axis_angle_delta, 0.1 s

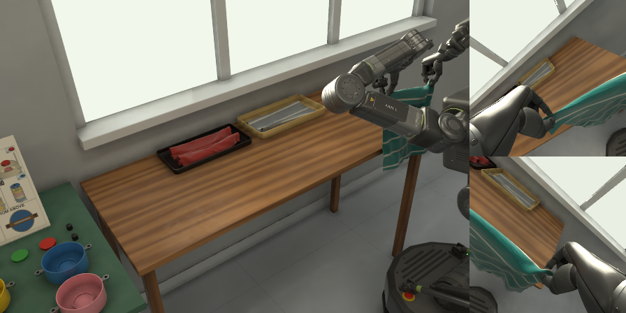R 334 -91 209, -7 0 -100, 100 0 -7, 0, tips 16 39 123, 16 55 124, 7 46 63, -10 43 56, -22 42 51. L 342 154 240, -7 0 -100, -100 0 7, 0, tips 16 -38 123, 17 -53 124, 7 -45 63, -10 -43 56, -22 -42 51. Base. Camera -550 1330 937, 71 -44 -55, -56 -83 -6

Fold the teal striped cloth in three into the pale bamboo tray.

right position: 2.5 0.0 -0.8; rotation: 0.22 -0.92 -0.33 1.5; thumb: 0.0 0.8 -0.2; index: 0.1 -0.8 -0.3; middle: 0.0 0.0 0.0; ring: 0.0 0.0 0.0; little: 0.0 0.0 0.0
left position: 2.6 0.0 -0.9; rotation: -0.10 -1.00 0.00 1.5; thumb: 0.0 -0.7 -0.2; index: 0.1 0.8 -0.3; middle: 0.0 0.1 0.1; ring: 0.0 0.0 0.0; little: 0.1 0.1 0.1
base: 0.0 0.0 0.0
